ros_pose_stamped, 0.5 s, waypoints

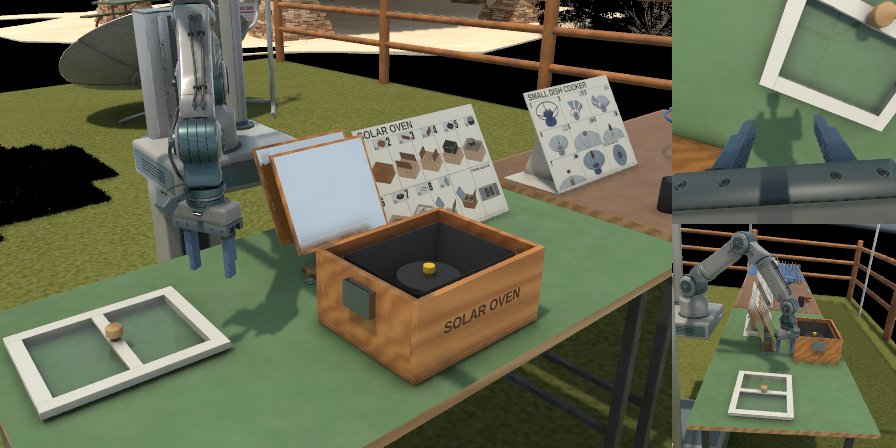R 563 -226 149, 0 1 -100, -88 -48 0, 64. Base. Camera 1535 -624 656, -76 52 -39, 57 82 -2
pose: {position: {x: 0.5630, y: -0.2259, z: 0.1493}, orientation: {x: -0.860, y: 0.511, z: 0.003, w: 0.003}}
gripper: {position: 0.0636}
base: {forward: 0.0000, left: 0.0000, turn_left: 0.000}

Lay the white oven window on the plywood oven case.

pose: {position: {x: 0.4863, y: -0.3838, z: 0.0723}, orientation: {x: -0.716, y: 0.698, z: 0.005, w: 0.002}}
